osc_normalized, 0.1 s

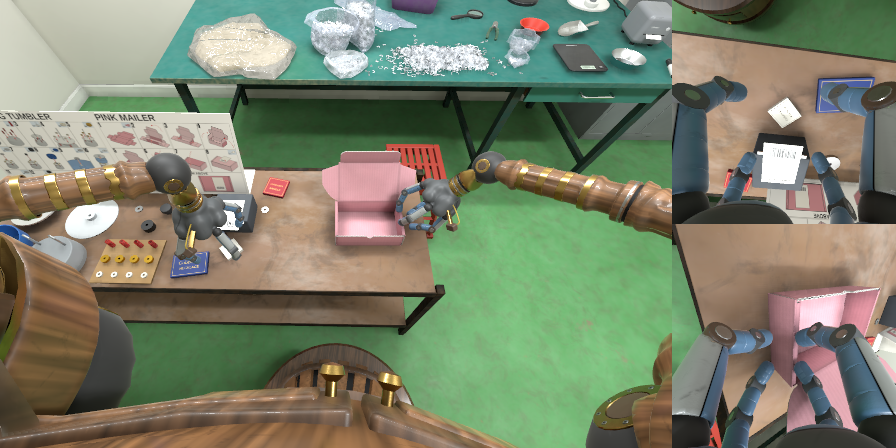R 638 -146 65, -8 56 -82, 62 68 40, 48, tips 0 -34 179, 34 0 179, 0 33 179, -33 0 179. L 440 398 129, 0 0 -100, -86 51 0, 127, tips 0 73 179, 74 0 179, 0 -74 179, -73 0 179. Base. Camera 102 11 857, 52 7 -85, 14 -99 0

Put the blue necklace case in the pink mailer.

[0.000, 0.000, 0.000, 0.000, 0.000, 0.000, 0.53, 0.000, 0.000, 0.000, 0.000, 0.000, 0.000, 0.000, 0.000, 0.000, 0.000, 0.000, 0.000, -0.055, 0.161, -0.011, 0.004, 0.000, 0.010, -0.31, 0.000, 0.000, 0.000, 0.000, 0.000, 0.000, 0.000, 0.000, 0.000, 0.000, 0.000, 0.000, 0.000, 0.000, 0.000]
